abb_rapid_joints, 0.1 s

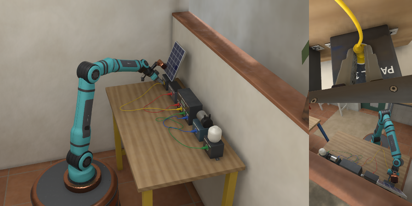R joints -31 12 99 -44 39 65, 814 339 54, 70 -9 -71, 12 99 0, 13. Camera -123 -1748 1248, 33 79 -52, 92 -39 0
MoveAbsJ [-31.0,11.8,99.3,-43.5,39.3,65.4], vmax, fine, tool0;
g_MoveTo 13.5;

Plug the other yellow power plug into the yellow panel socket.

MoveAbsJ [-31.1,11.8,99.5,-44.0,39.2,65.8], vmax, fine, tool0;
g_MoveTo 0.5;
